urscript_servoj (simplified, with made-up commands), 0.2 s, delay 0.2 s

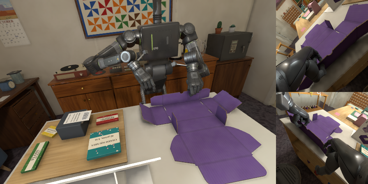R joints 36 63 -41 134 61 -67 47, 352 -165 96, -14 28 -95, 94 32 -5, 45, tips 14 6 121, 15 88 122, 7 44 74, -10 40 66, -21 39 59. L joints 29 13 -37 117 12 -97 30, 438 52 44, 1 0 -100, -97 23 -1, 0, tips 18 -35 106, 19 -50 107, 7 -45 63, -10 -43 56, -22 -42 51. Torso joints 340. Base. Camera 1023 -314 458, -87 9 -49, 16 98 -10
right: servoj([0.6197, 1.1007, -0.7071, 2.3472, 1.0690, -1.1670, 0.8285])
right: rq_move(136)
right: set_thumb([0.014, 0.006, 0.121])
right: set_index([0.015, 0.088, 0.122])
right: set_middle([0.007, 0.044, 0.074])
right: set_ring([-0.010, 0.040, 0.066])
right: set_little([-0.021, 0.039, 0.059])
left: servoj([0.5092, 0.2267, -0.6544, 2.0365, 0.2019, -1.6879, 0.5314])
left: rq_move(255)
left: set_thumb([0.018, -0.035, 0.106])
left: set_index([0.019, -0.050, 0.107])
left: set_middle([0.007, -0.045, 0.063])
left: set_ring([-0.010, -0.043, 0.056])
left: set_little([-0.022, -0.042, 0.051])
set_torso([0.340])
set_base([0.000, 0.000, 0.0000])

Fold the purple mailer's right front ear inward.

right: servoj([0.5182, 1.0949, -0.7467, 2.3155, 0.9584, -1.0784, 0.8307])
right: rq_move(134)
right: set_index([0.015, 0.089, 0.122])
right: set_middle([0.006, 0.044, 0.074])
left: servoj([0.5013, 0.2294, -0.6613, 2.0283, 0.2023, -1.6774, 0.5272])
left: set_thumb([0.020, -0.053, 0.095])
left: set_index([0.023, -0.034, 0.094])
left: set_little([-0.021, -0.041, 0.051])
set_base([0.000, 0.000, 0.0002])
